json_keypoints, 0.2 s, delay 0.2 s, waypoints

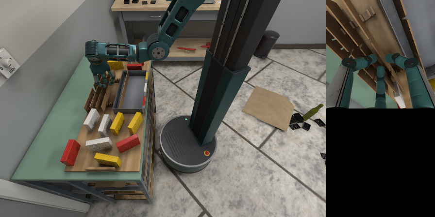R 508 -189 939, -1 0 -100, -13 99 0, 21, tips 0 -19 152, 17 10 152, -17 10 152. Base. Camera 444 517 1505, -22 -58 -78, -93 37 -1
{"arm": {"points": [508.7, -189.3, 1059.4, 510.8, -209.4, 939.4, 505.2, -168.4, 939.5], "thumb": [0.0, -18.7, 152.4], "index": [16.6, 9.6, 152.2], "middle": [-16.5, 9.5, 152.0]}, "base": [0.0, 0.0, 0.000]}

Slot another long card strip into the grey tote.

{"arm": {"points": [509.6, -188.6, 1039.6, 511.1, -203.4, 919.5, 507.0, -173.0, 919.6], "thumb": [0.0, -11.3, 152.4], "index": [11.3, 6.9, 152.3], "middle": [-13.5, 7.5, 152.0]}, "base": [0.2, 0.0, -0.001]}
